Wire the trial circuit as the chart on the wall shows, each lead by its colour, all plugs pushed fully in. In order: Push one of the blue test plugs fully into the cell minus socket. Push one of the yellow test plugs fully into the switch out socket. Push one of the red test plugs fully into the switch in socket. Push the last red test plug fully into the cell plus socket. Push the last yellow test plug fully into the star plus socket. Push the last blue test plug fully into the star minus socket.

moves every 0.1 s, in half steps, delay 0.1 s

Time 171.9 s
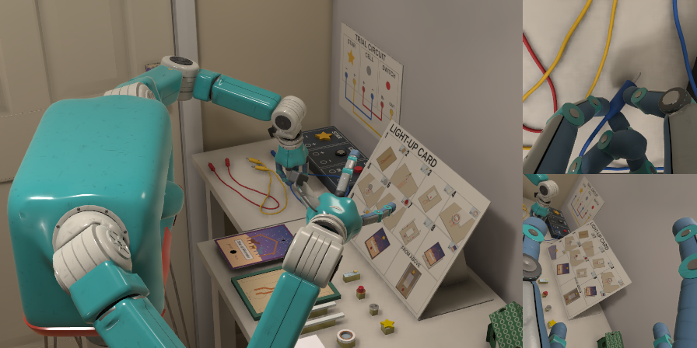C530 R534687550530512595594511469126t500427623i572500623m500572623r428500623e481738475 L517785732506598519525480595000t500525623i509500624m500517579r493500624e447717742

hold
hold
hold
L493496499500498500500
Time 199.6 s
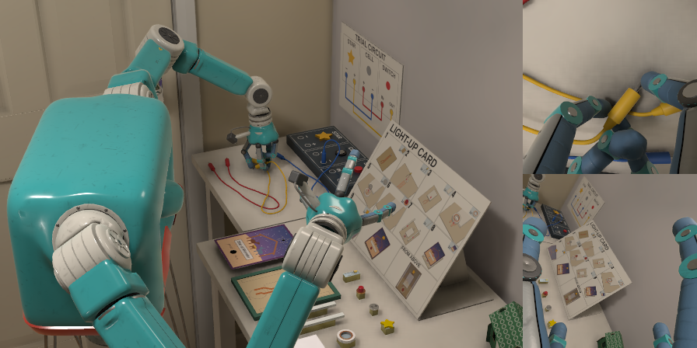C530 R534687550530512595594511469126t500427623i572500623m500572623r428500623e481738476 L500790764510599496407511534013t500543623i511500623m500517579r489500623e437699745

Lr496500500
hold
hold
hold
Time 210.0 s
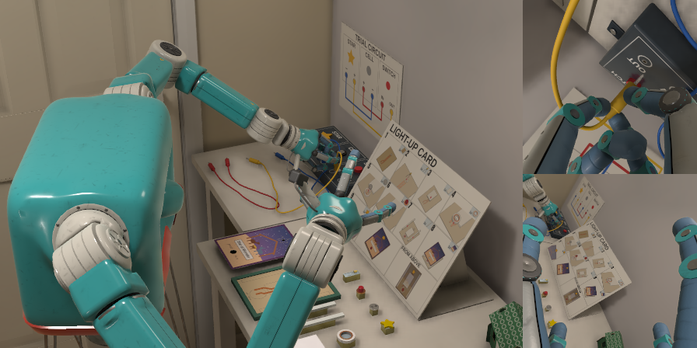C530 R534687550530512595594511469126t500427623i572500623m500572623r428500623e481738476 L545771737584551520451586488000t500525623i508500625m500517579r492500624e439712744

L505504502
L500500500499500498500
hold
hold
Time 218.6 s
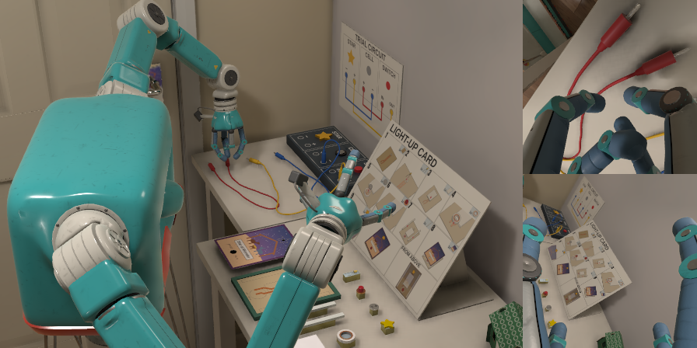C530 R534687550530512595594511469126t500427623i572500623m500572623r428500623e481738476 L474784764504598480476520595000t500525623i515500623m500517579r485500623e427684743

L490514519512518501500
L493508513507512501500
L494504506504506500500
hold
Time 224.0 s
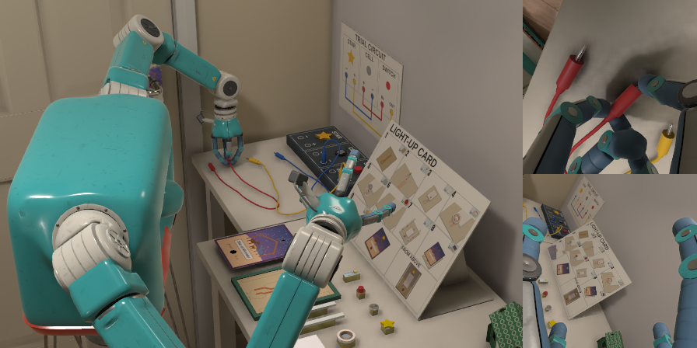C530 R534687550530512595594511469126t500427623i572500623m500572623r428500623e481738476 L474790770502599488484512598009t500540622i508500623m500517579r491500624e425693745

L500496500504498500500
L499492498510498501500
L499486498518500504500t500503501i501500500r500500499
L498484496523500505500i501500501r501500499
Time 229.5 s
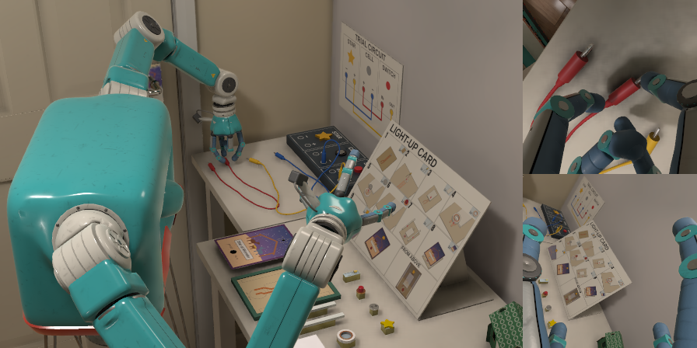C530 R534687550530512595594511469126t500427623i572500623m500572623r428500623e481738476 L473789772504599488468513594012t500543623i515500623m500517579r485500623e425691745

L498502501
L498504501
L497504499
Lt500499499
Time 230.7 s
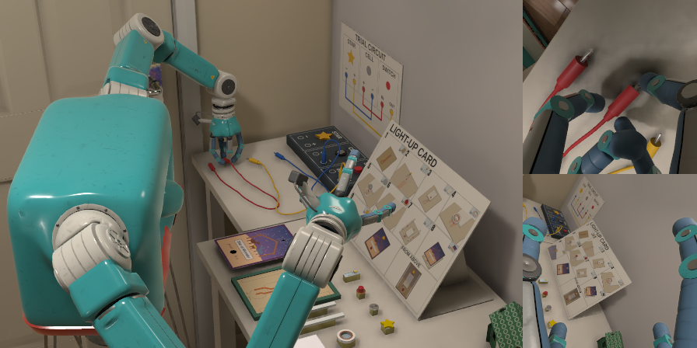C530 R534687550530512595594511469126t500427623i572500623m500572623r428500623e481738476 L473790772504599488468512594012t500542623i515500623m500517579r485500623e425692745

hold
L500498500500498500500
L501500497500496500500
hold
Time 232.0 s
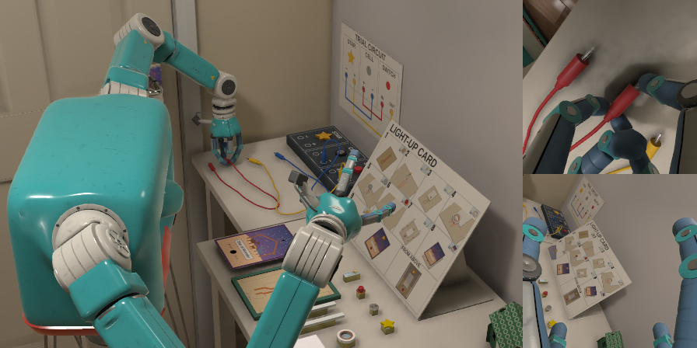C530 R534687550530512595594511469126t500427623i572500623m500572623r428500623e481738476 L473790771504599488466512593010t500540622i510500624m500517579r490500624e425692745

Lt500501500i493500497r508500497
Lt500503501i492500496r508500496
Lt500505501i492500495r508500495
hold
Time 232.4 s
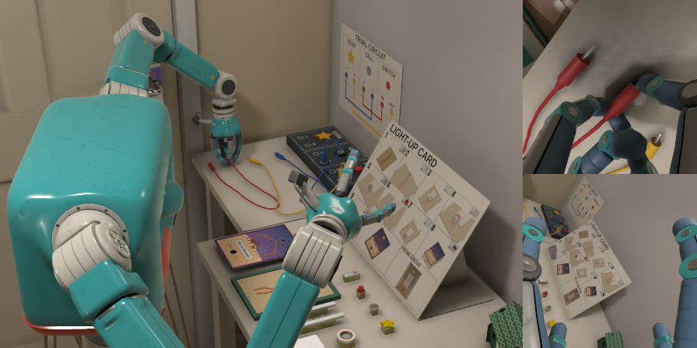C530 R534687550530512595594511469126t500427623i572500623m500572623r428500623e481738476 L473790771504599488466512593011t500542623i509500624m500517579r492500624e425692745

Lt500501500i499500499r500500499
L500494500505500502500t500498500r499500500
L499492498511500503500t500496499i498500499
L501488497516500505500i496500499r501500499
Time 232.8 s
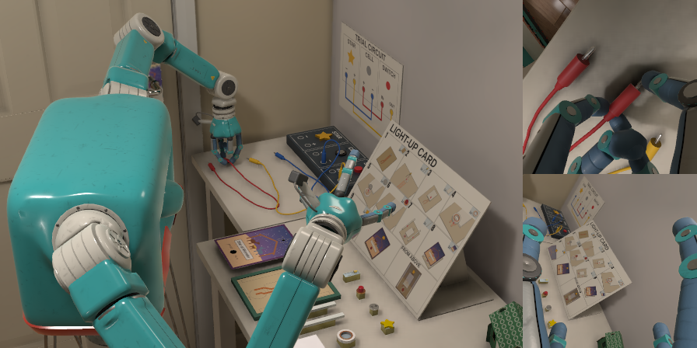C530 R534687550530512595594511469126t500427623i572500623m500572623r428500623e481738476 L473790771503600491466510594012t500543623i510500623m500517579r490500624e426690745

L500486496522500506500t500501500i495500498r503500498
L501484497525500509500i495500498r504500498
L500486496524500510500
L501488497520500507500
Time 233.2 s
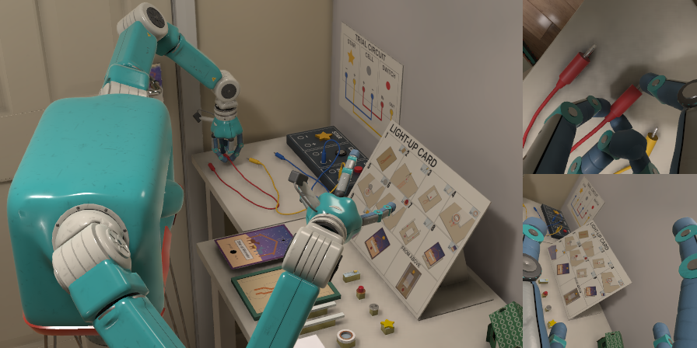C530 R534687550530512595594511469126t500427623i572500623m500572623r428500623e481738476 L473787771498600507466492594012t500543623i508500623m500517579r490500623e429683743

L499492498514500504500
L499494498508500502500
hold
hold
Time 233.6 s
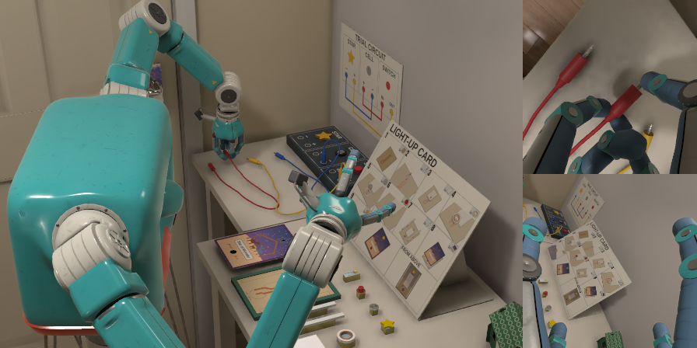C530 R534687550530512595594511469126t500427623i572500623m500572623r428500623e481738476 L473786771495598516467483593012t500543623i508500623m500517579r490500623e429682743

hold
Li497500500r506500500
L498498501i496500500r508500499
Li495500499r508500499
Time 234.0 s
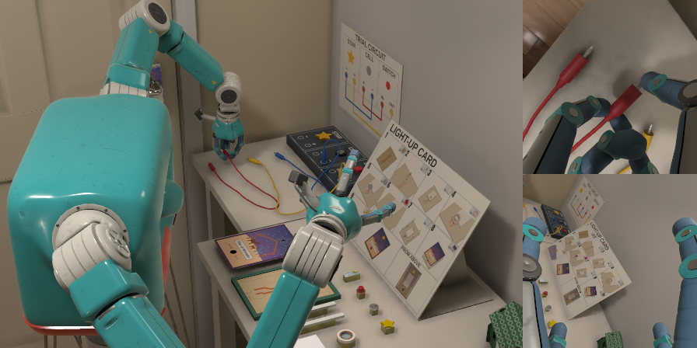C530 R534687550530512595594511469126t500427623i572500623m500572623r428500623e481738476 L473786771495598516467483593012t500543623i509500625m500517579r491500625e429682743

Li492500497r511500496
Li490500494r512500494
Lr509500494
hold
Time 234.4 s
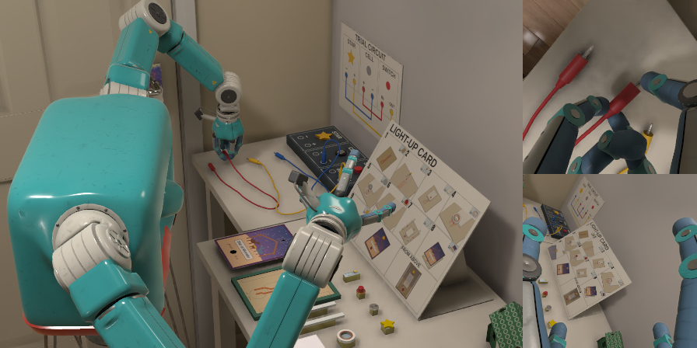C530 R534687550530512595594511469126t500427623i572500623m500572623r428500623e481738476 L473786771495598516467483593012t500543623i509500625m500517579r493500625e429682743

hold
hold
Lt500483500i496500498r502500498
Lt500482500i495500497r502500497
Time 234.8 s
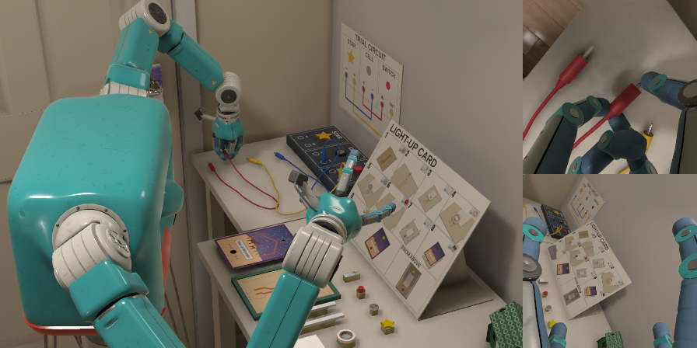C530 R534687550530512595594511469126t500427623i572500623m500572623r428500623e481738476 L473786771494598516467483593009t500539623i509500624m500517579r492500624e429682743

Lt500484500i493500496r502500497
Lt500482498i492500495r505500496
Lt500495499i492500494r507500496
Lt500498499i492500495r510500496
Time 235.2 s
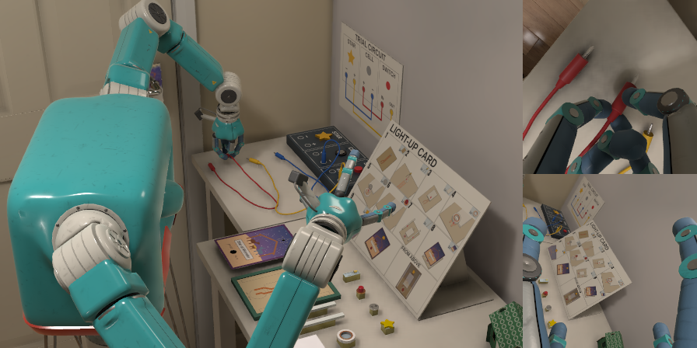C530 R534687550530512595594511469126t500427623i572500623m500572623r428500623e481738476 L473786771494598516467483593000t500521623i506500622m500517579r490500623e429682743

Lt500503499i492500496r511500497
hold
Lt500504501i500500502r504500499
Lr505500498
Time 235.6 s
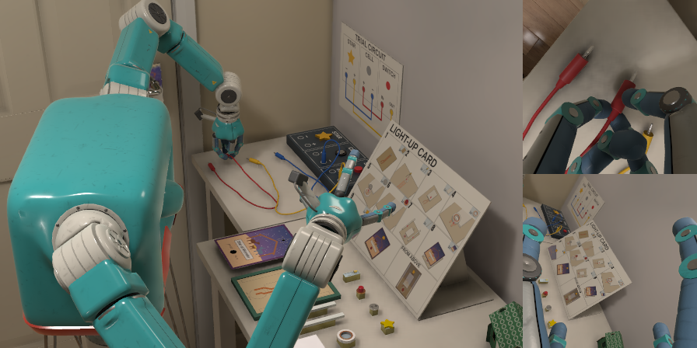C530 R534687550530512595594511469126t500427623i572500623m500572623r428500623e481738476 L473786771495598516467483593000t500524622i508500624m500517579r492500625e429682743

Lt500501501r506500496
Li495500498
Li493500496r504500496
Li491500494r504500496
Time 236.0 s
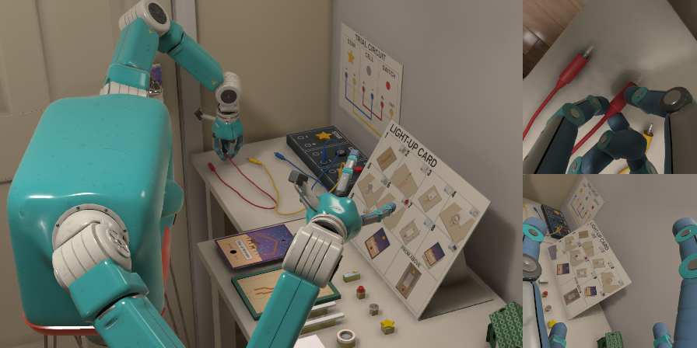C530 R534687550530512595594511469126t500427623i572500623m500572623r428500623e481738476 L473786771495598516467483593000t500525623i509500625m500517579r494500623e429682743

hold
hold
Lt500499500i503500502r498500503
Lt500498499i503500502
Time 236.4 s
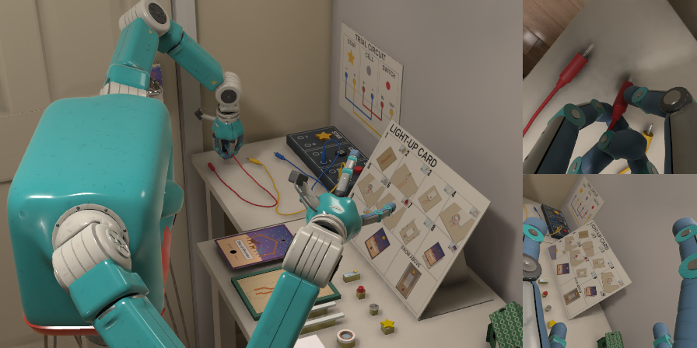C530 R534687550530512595594511469126t500427623i572500623m500572623r428500623e481738476 L473786771495598516467483593000t500526623i505500622m500517579r495500621e429682743

Lt500496498r499500502
Lt500499500
Lt500501501
hold
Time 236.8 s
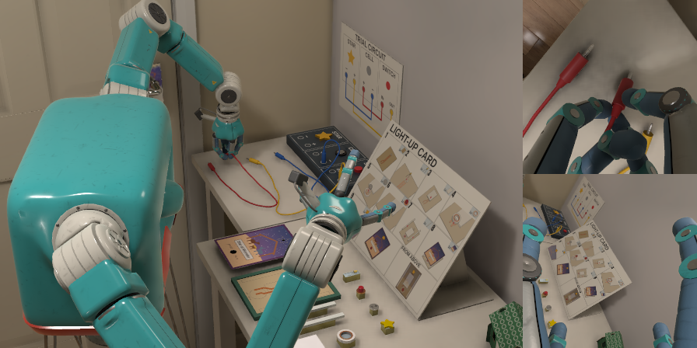C530 R534687550530512595594511469126t500427623i572500623m500572623r428500623e481738476 L473786771495598516467483593000t500524623i507500623m500517579r493500624e429682743

Lt500501500
hold
hold
hold
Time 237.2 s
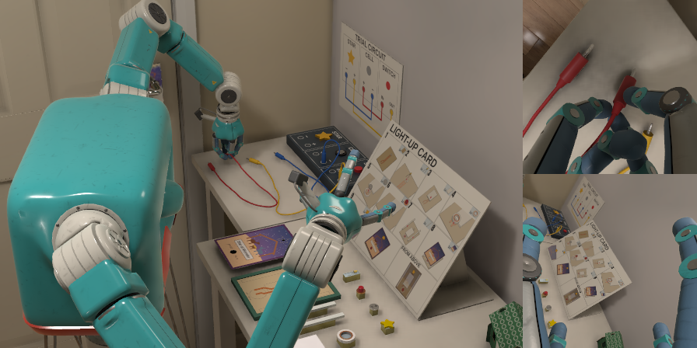C530 R534687550530512595594511469126t500427623i572500623m500572623r428500623e481738476 L473786771495598516467483593000t500525623i507500623m500517579r493500624e429682743

hold
L499500498503500501500
L500506496508500502500
L501510493515500506500
L501514493518500508500
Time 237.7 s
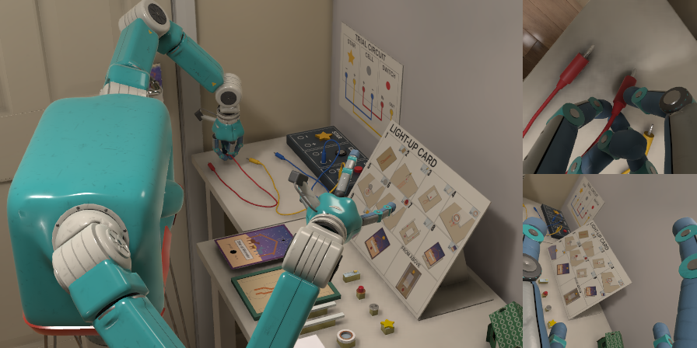C530 R534687550530512595594511469126t500427623i572500623m500572623r428500623e481738476 L473787771493598520467479592000t500525623i507500623m500517579r493500624e429684743

L502516492520500507500
L501514493520500507500
L502512495516500505500t500499500
L503508496511500503500t500497499r501500499
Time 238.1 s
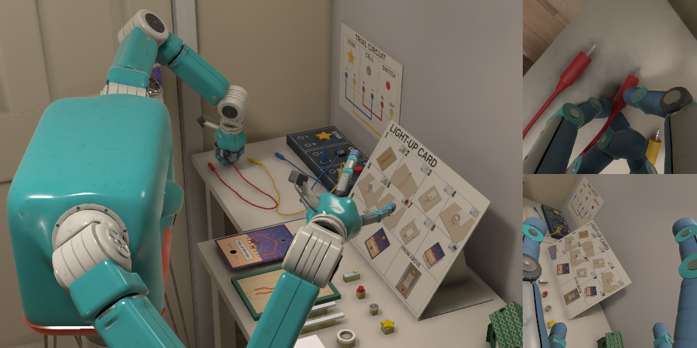C530 R534687550530512595594511469126t500427623i572500623m500572623r428500623e481738476 L474790770488593534469464588000t500525623i507500623m500517579r493500624e427692745

L499504498505500502500t500496499i499500500
Lt500495499i498500499r502500498
L497500499500500500500t500495498i496500498
Lt500495498i495500497r503500497
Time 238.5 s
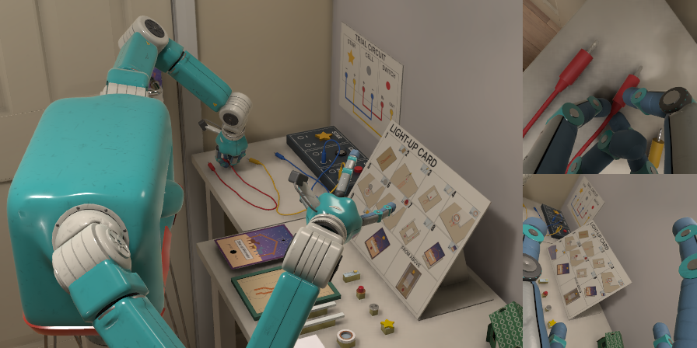C530 R534687550530512595594511469126t500427623i572500623m500572623r428500623e481738476 L474791769487591538469460586000t500524623i508500624m500517579r492500623e427694745

Li494500497r504500498
Lt500497499i494500496r505500498
Lt500518500i508500500r492500500
Lt500521500
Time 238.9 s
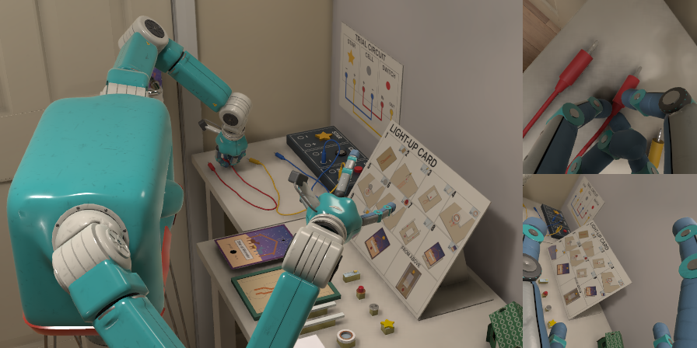C530 R534687550530512595594511469126t500427623i572500623m500572623r428500623e481738476 L474791769487591539469459586000t500523622i507500623m500517579r492500623e427694745

Lt500521499i508500500r492500500
Lt500512500i506500501r495500501
Lt500503501i502500501r498500501
Lt500498501r500500501
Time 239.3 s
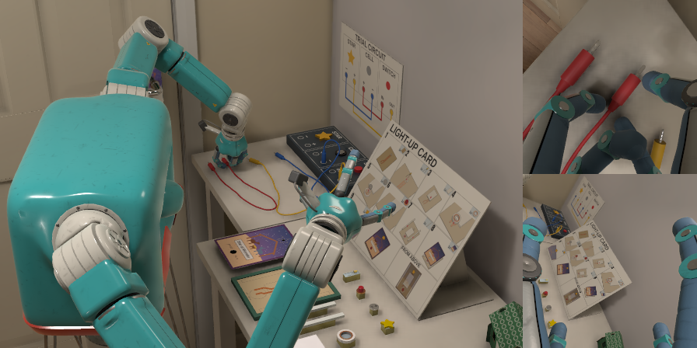C530 R534687550530512595594511469126t500427623i572500623m500572623r428500623e481738476 L474791769487592538469460586016t500547622i516500623m500517579r484500623e427694745

Li499500500r501500500
hold
hold
hold
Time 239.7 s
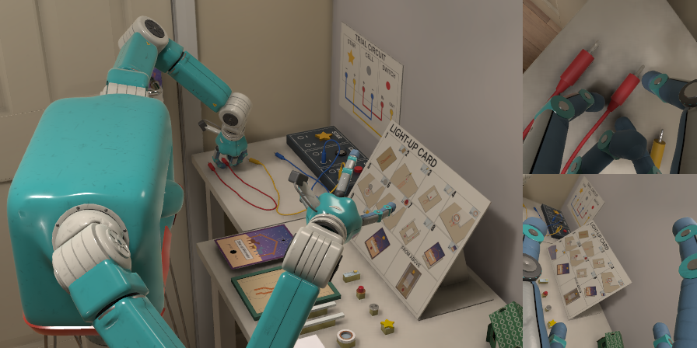C530 R534687550530512595594511469126t500427623i572500623m500572623r428500623e481738476 L474791769487592538469460586013t500544623i515500624m500517579r485500623e427694745

L498496501492500498500
L497494504484498495500
L497490506476498490500
L496488509470498487500
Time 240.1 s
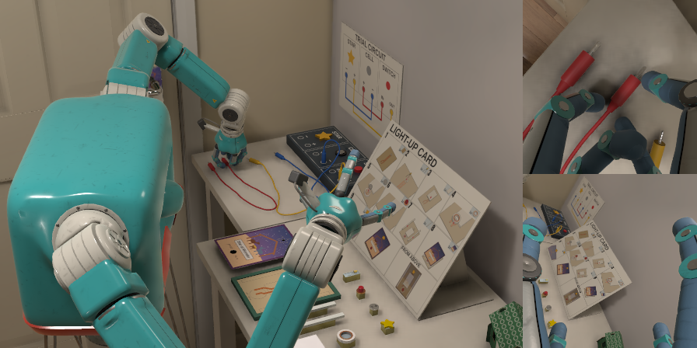C530 R534687550530512595594511469126t500427623i572500623m500572623r428500623e481738476 L474791770490596528467471590013t500544623i515500624m500517579r485500623e427690745

L496488509466496487500
L497488511466496487500
L497488511466498487500
L496490509466498487500e483518502
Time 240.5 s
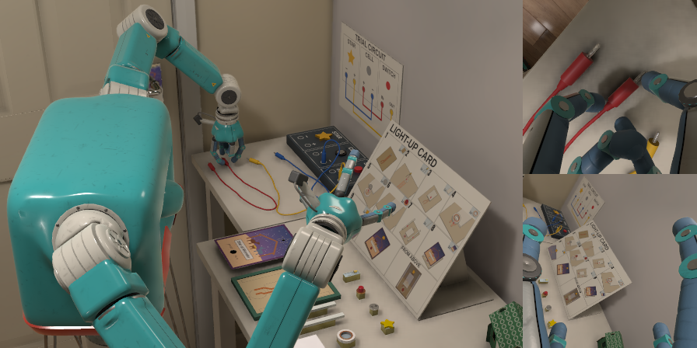C530 R534687550530512595594511469126t500427623i572500623m500572623r428500623e481738476 L473789771499600503463497593013t500544623i515500624m500517579r485500623e427686744

L497492504471498488500e480528504
L497494504479498491500e486522503
L498494501488500495500
hold
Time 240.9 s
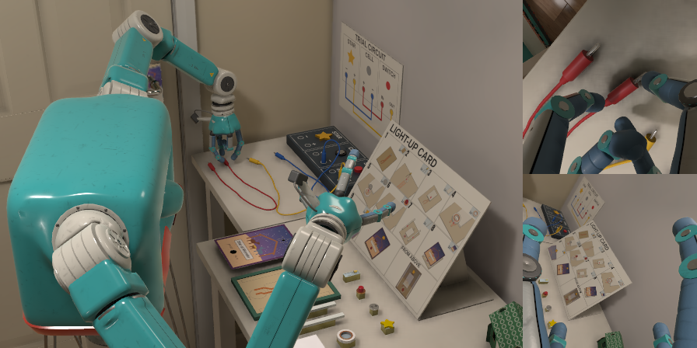C530 R534687550530512595594511469126t500427623i572500623m500572623r428500623e481738476 L473788772505599486462515592013t500544623i515500624m500517579r485500623e424690745

hold
hold
L499500498
L498502496
L498504496
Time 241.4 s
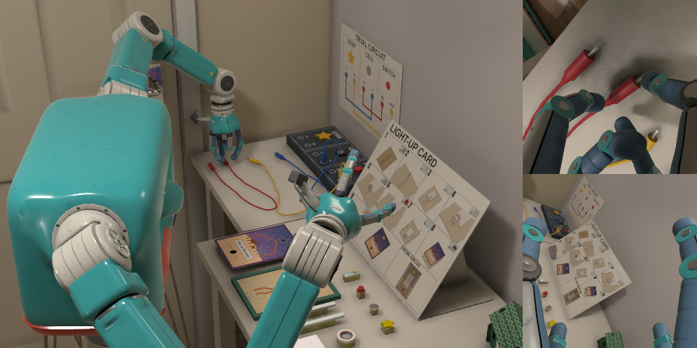C530 R534687550530512595594511469126t500427623i572500623m500572623r428500623e481738476 L473788771505599486463515592013t500544623i515500624m500517579r485500623e424691745

L496504497
L499504498
L500504500
L500502500t500499501
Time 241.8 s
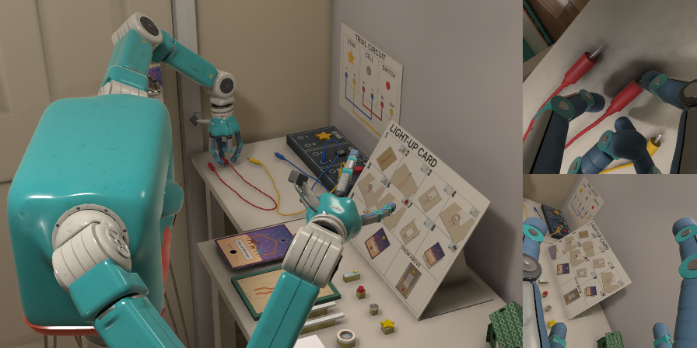C530 R534687550530512595594511469126t500427623i572500623m500572623r428500623e481738476 L473790771505599486463515592013t500544623i515500624m500517579r485500623e424692745

Lt500497501
Lt500496501
Lt500496500
Lt500497499
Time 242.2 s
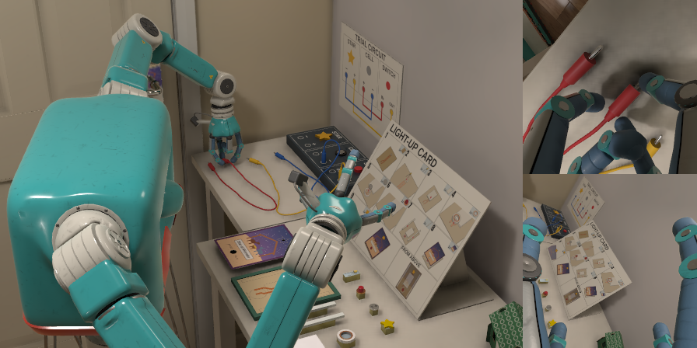C530 R534687550530512595594511469126t500427623i572500623m500572623r428500623e481738476 L473790771505599486463515592010t500540624i515500624m500517579r485500623e424692745

Lt500500498
Lt500503498
Lt500504499
Lt500503501
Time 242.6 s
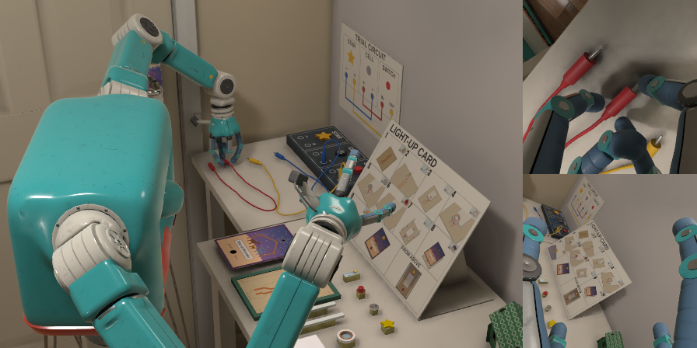C530 R534687550530512595594511469126t500427623i572500623m500572623r428500623e481738476 L473790771505599486463515592011t500542622i515500624m500517579r485500623e424692745

hold
L501498497
L502498492
L503496489
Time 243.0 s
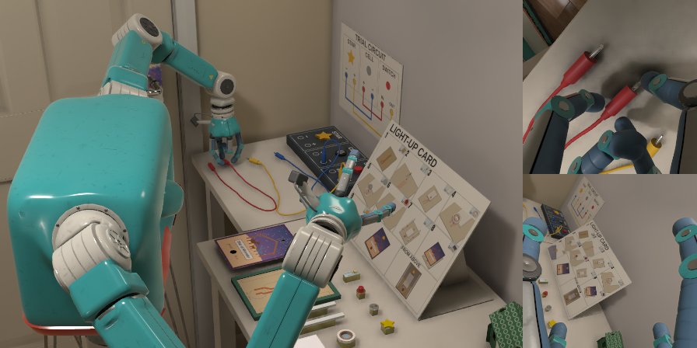C530 R534687550530512595594511469126t500427623i572500623m500572623r428500623e481738476 L473790770505599486463515592013t500543623i515500624m500517579r485500623e424692745

L501496490
L502496492
L502494495
L503492496
